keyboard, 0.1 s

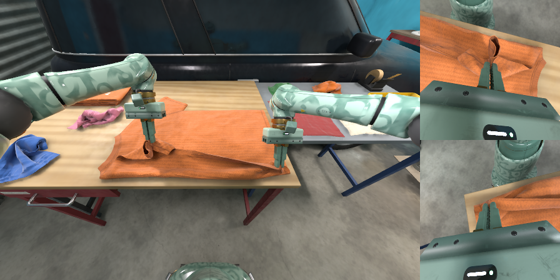R 236 411 254, 0 79 -62, -100 1 0, 3. L -203 357 318, 1 87 -50, -100 1 0, 4. Base. Head 0 49. Camera 1251, 0 75 66, 100 0 0

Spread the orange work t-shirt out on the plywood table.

R> x3 L> z2
